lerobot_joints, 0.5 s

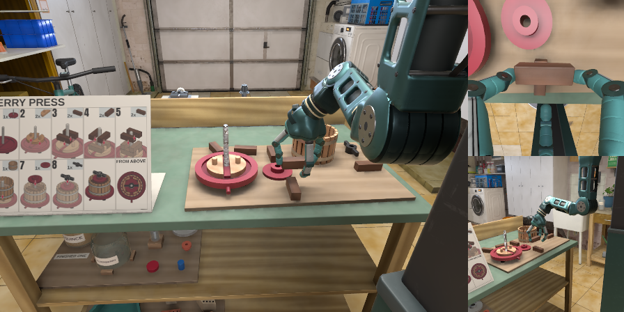R joints 17 -8 104 38 -79 108, 380 -22 96, 7 -2 -100, -61 -79 -3, 75, tips 0 -54 153, 42 24 152, -30 17 151. Torso joints 837. Base. Camera -198 272 458, 86 -17 -47, -20 -98 0
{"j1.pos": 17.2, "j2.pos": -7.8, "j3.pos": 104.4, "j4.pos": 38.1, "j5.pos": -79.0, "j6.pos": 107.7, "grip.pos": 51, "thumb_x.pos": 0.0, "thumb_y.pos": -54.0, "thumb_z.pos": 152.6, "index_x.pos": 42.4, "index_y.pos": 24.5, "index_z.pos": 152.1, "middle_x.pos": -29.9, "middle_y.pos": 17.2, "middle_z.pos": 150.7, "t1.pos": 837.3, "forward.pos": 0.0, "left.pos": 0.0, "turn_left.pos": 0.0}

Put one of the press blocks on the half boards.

{"j1.pos": -9.2, "j2.pos": -2.8, "j3.pos": 103.6, "j4.pos": 27.4, "j5.pos": -68.0, "j6.pos": 132.2, "grip.pos": 41, "thumb_x.pos": 0.0, "thumb_y.pos": -42.6, "thumb_z.pos": 151.6, "index_x.pos": 29.8, "index_y.pos": 16.7, "index_z.pos": 150.0, "middle_x.pos": -30.0, "middle_y.pos": 17.4, "middle_z.pos": 150.4, "t1.pos": 837.3, "forward.pos": -0.2, "left.pos": 0.0, "turn_left.pos": 0.0}
